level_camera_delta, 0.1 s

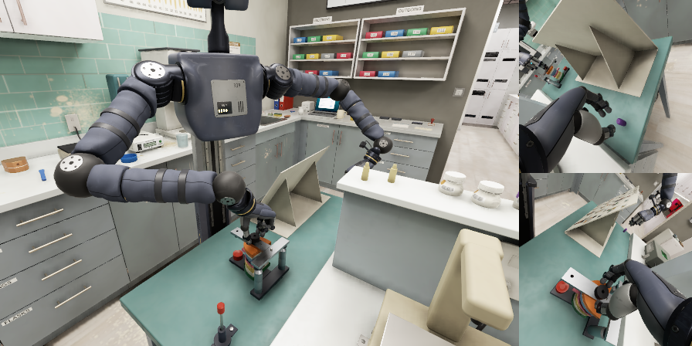R -10 431 558, 0 100 0, 64 0 77, 34, tips 15 22 124, 24 71 125, 7 71 125, -10 40 66, -21 39 60. L 412 480 961, 0 100 0, 97 0 25, 23, tips 15 -28 124, 24 -66 126, 6 -66 125, -10 -40 66, -21 -39 59. Base. Camera 566, 0 39 92, 100 -1 0

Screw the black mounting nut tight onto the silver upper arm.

R500501500501460499482t500511500i500490500m500495500r500500500l500500500 L500500500500500500499t500500500m500500500r500500500l500500499 B500500500
